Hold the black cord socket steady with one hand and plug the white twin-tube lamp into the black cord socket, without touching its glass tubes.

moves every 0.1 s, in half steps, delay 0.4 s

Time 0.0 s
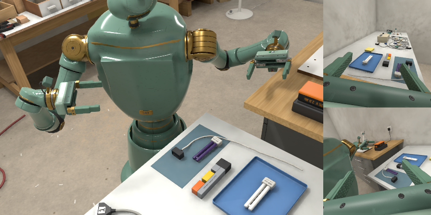C540 R434649447599507508508504400110e367704482 L572663475458510410413523543110e549698563

hold
L494500486502500492500
L484500461503500481500
L474504431506502470500
L467508408509502460500
L464512393515502456500
L465518389519502456460
L470526389524502461460
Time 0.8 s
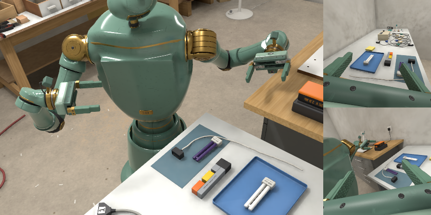C540 R434649447599507508508504400110e367704482 L570663471458513410415528544110e551697562

L476536390528500467462
L482546391533500474500
L488554394539498479500
L496564400545496486500
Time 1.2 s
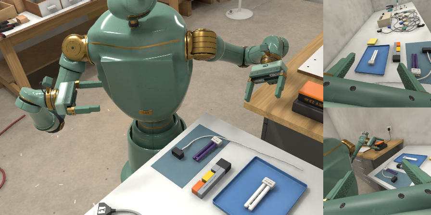C540 R434649447599507508508504400110e367704482 L562667447464538415429549551083e570689554

R499498502 L501572407548494493500
L508574417549490500500
L510574429549488504500
L512568444546490507500
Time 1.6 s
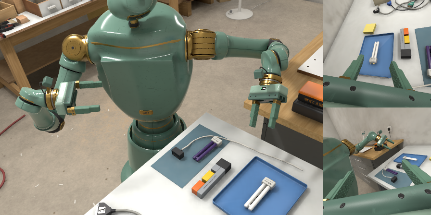C540 R434649447599508508508504400110e367704482 L558677423472564428438545564060e593670531

L513558455539490508500
L512544466530492506500
L510534476524494505500
L507520486513496504500
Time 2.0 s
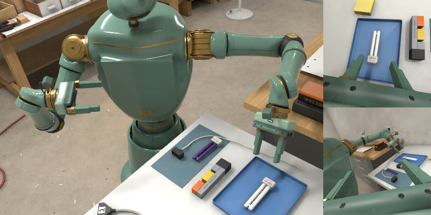C540 R434649447599508508508504400110e367704482 L559691408475583451435523572060e598651503

L503508495
L502500501500498500500
hold
hold
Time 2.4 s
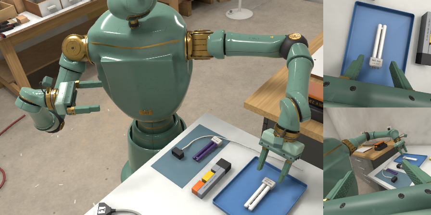C540 R434649447599508508508504400110e367704482 L561702400473592471431502572060e595642486

L500516504
L500540509500498500500
L501552512502496501500
L501548507
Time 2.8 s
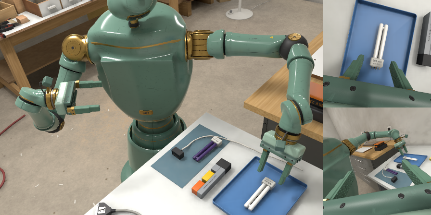C540 R434649447599507508508504400110e367704482 L562703400472592472430500571060e594641484

L501532503e498496490
L500514500e498492495
L500502500e499494497
hold
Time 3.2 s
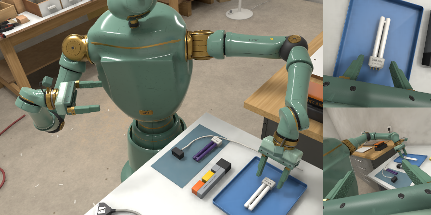C540 R434649447599508508508504400110e367704482 L562711401473592473429499570060e594643485

hold
L500498500500500500460
L500498500500500500460
L499498502500500500460
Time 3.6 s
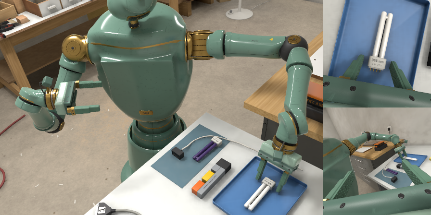C540 R434649447599508508508504400110e367704482 L562715401473592472428500570060e594642483

L501498503498500499490
L502498501498500499490
L500500500500500500490
hold
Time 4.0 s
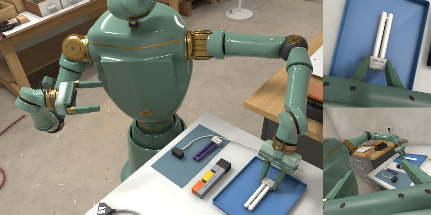C540 R434649447599507508508504400110e367704482 L562715401472592473429499570036e594642483

hold
hold
hold
R506512492510506507500 L488474505
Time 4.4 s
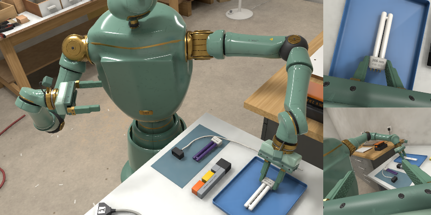C540 R434649447599507508508504400110e367704482 L562715401473592472429500570036e594642484

R512526484522514518500 L472450511
R515536478533522528500 L443442521500502500500
R520544474542526532500 L414452529
R521550470546528534500 L396472535500502500500
R520552472548530535500 L388490538
R518550473548532535500e496474476 L382498540499504502500e485484466
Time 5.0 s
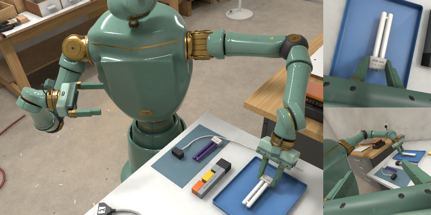C540 R435651445599511506505510401110e366704482 L560711402473592472428500570036e594641485

R516548477548530533500e503474470 L381500542
R517546479549530531500 L381500542501504503500
R516546481550532529460 L382500540501504503500
R515544483550532529460 L382500540
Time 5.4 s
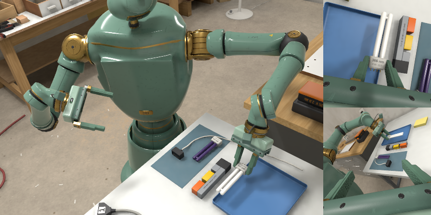C540 R439662439593536493477542412110e362699479 L539703409473592472429501571036e593638483

R516544486551532527460 L382500540499504502500
R516542486551532527483 L390504537e432480422
R515540487550532525500e514484476 L400512535501504503500e431494428
R514538489550532525500e531482473 L420528527e439508439
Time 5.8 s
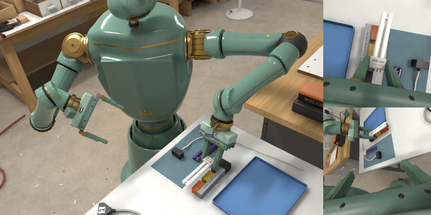C540 R442671434582556491452560436110e363693473 L517703416472592473431500572036e587632472

R514534494550532525500 L441540520
R516536495551534523500 L463546513
R514534494551534523500 L479540507
R513532495551534523500 L489526504
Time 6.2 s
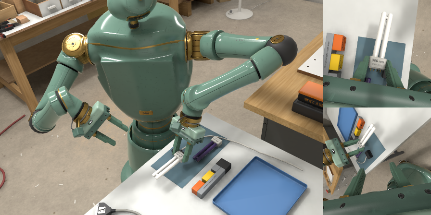C540 R446680431568573498429566476057e367688466 L494704424472592473432501573036e573627456

R514530498551534523500e528484480 L496512503499502502518
R514530498551534523500e528488485 L499504502
R517528497550534520500e533494487 L500500500
R533530501548534519500e542498487 L500496500
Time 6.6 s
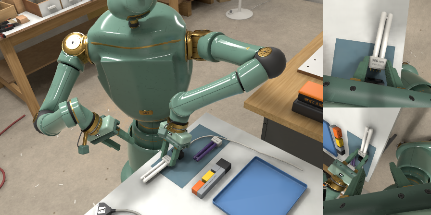C540 R449689428556582515418552524057e375685461 L482713428471592474433500574036e564631447

R553530501544532519500e553498488 L502486501
R578526505530522512500 L503462504
R593522506513510504500 L507444508502500496508
R589518508 L527452527507500490500
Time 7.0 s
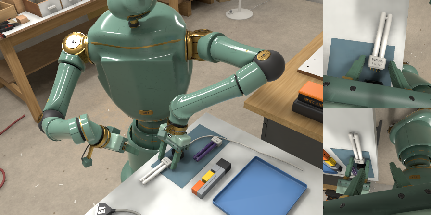C540 R452696428549580534423523559057e381683457 L482715428470592474433500575054e563632447

R576512504 L546474543514498485500
R561510503 L547492545514498485500
R545506504 L536500536511500487500e515496514
R523502503 L519502520
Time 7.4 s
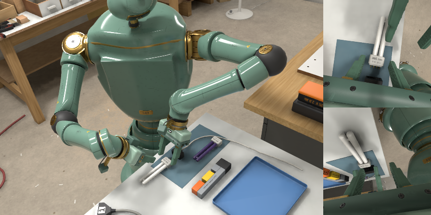C540 R467702428549575545433500574057e395683454 L482708429470592474433500575057e565628449

L507502508
R500498500 L502500501501500498500
hold
hold
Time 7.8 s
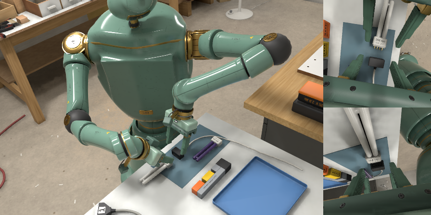C540 R480704428548575545433500574057e406683454 L490705436479596481433500574062e569623453

R498516499500504500500 L499522502
R496534498 L498544504499498502500
R495538497503504499500 L498548504
R495530497503504499500 L499538502499498502500
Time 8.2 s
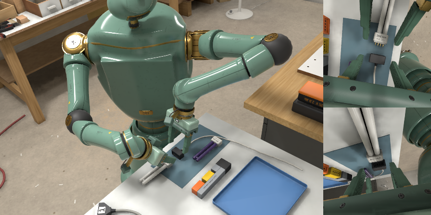C540 R482705428549575544433500574057e407683454 L492705438481597483433500574062e569623454

R496516498 L499522502
R499506502
R499502502
hold
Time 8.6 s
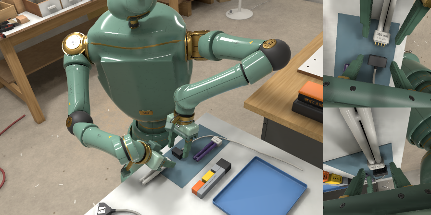C540 R481710428550575544434500576057e406686456 L492712438481596482432500574062e568627451

R500500500498500499460 L499500502500500500460
R500498500498500499460 L499500502500500500460
R500498500500502500464 L500500500500500500460
L502498501500500500490
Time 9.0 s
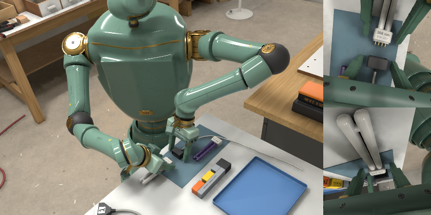C540 R481713428551574543435499576057e406687456 L492715438480596482432500573062e567629450

R501500503500500500500 L501498503500500500490
L499498502500500500490
hold
R500498500 L500500500
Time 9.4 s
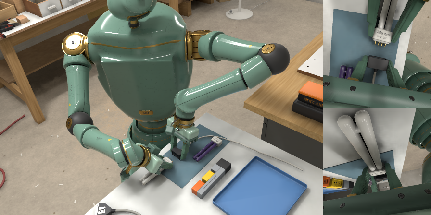C540 R480713427551575543436500577037e406687456 L492716438480596482432500573042e567629450

hold
hold
hold
hold
hold
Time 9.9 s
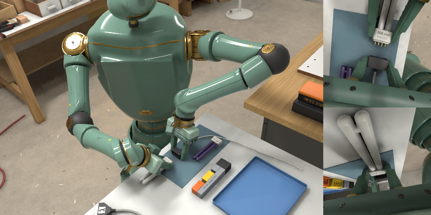C540 R481713427551575543436500577037e406687457 L492715438480596482432500573042e567629450

L499498502
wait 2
L501498503
hold
R501498503
R505496512498496504500
R513494520495494506500
R517494520
R516498517e504496500
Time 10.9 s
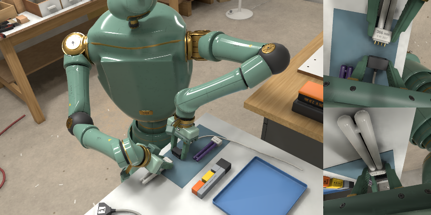C540 R481713427551574543436500577037e406687457 L492715438480596482432500573042e567629450

R513500513
R509498509500500500500
R507500508
R507502508
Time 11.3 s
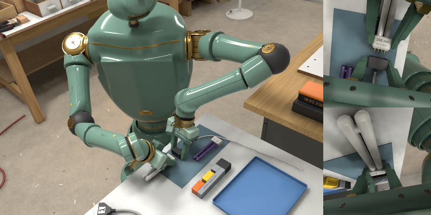C540 R483712430548577542434500575037e407687456 L492715438480596482432500573042e567629450

R508500511
R510498512 L498498499
R512498512
R515496514
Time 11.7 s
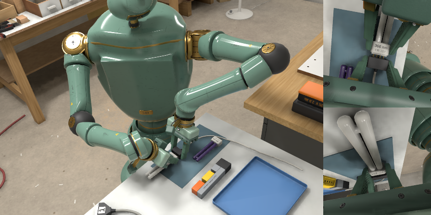C540 R485712432548577543434500575037e408686457 L492715439480596482432500573042e567629450

R516496517
R518496518
R519498516
hold
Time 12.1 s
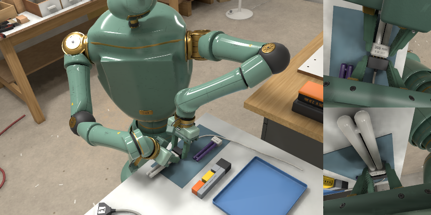C540 R486712433547578542434499575037e408687457 L493716439481597483432499573042e567629451

hold
R506498505
R503498504
R500498500
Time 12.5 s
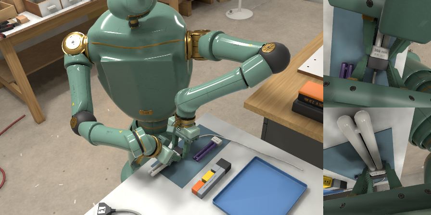C540 R488712435546578542434499575037e409687457 L493716439482597483432500573042e568629451

R496498498
R496498496
R494500495
hold
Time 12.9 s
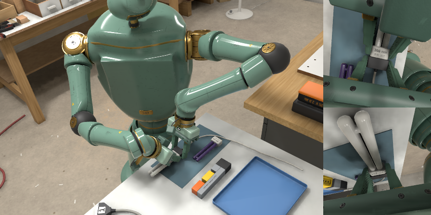C540 R487712434547578542434499575037e409687457 L493716439481597483432499573042e568629451

hold
hold
R498500499
R500500500499500502518 L501498503500500500518
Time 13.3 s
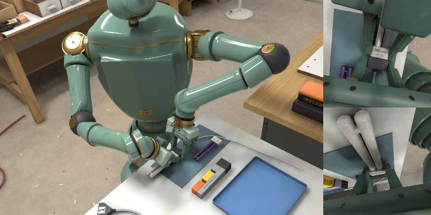C540 R486712433548577543434500575037e408687457 L492715438480596482432500573042e567629450

hold
R501498503
hold
R499496502 L499496502
R496480496 L503480504
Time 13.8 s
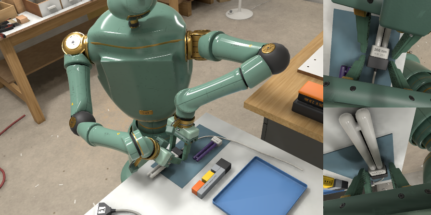C540 R486712433547577543434499575055e408687457 L492715438480596482432499573060e567629450

R489462490 L504458504
R481444484 L507436508
R475436479 L508426511e519464534
R472436475 L512426512501500498500e524468537
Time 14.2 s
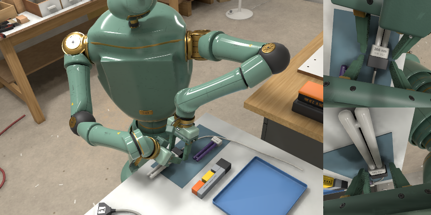C540 R486712433547577543434499575055e408687457 L492715439480596482432499573060e567629450

R472442475 L512432512e521472535
R475450479 L510440512e516476530
R479460483 L508450511e514480527
R485468486 L505460507e510486521
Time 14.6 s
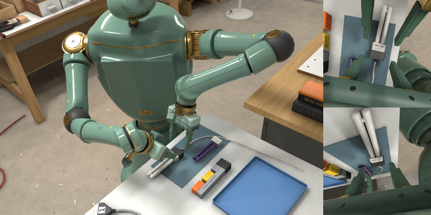C540 R482700430547577542434500575055e406681453 L494701440480596482432500573060e571622456

R487474489 L506470505
R492484494 L503482504
hold
hold
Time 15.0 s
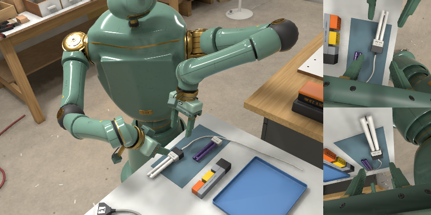C540 R477690425548577542434500575055e403673450 L496689442480596482432500573060e575617463

R500500500 L500500500
hold
hold
hold
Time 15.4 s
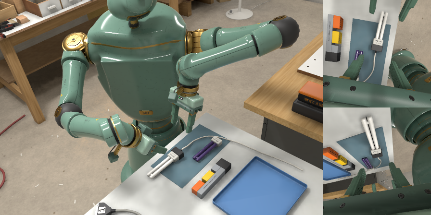C540 R476687424548577543434500575055e402670449 L496686443480596482432499573060e576616465

hold
hold
hold
hold
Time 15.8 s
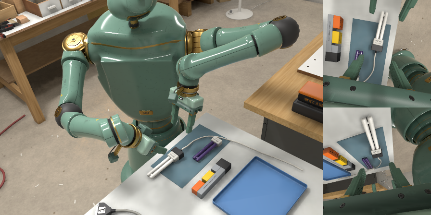C540 R476687424548577543434500575055e402670449 L496686443480596482432499573060e576616465

hold
hold
hold
hold
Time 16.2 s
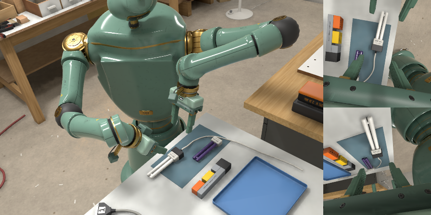C540 R476687424548577543434500575055e402670449 L496686443480596482432499573060e576616465

done
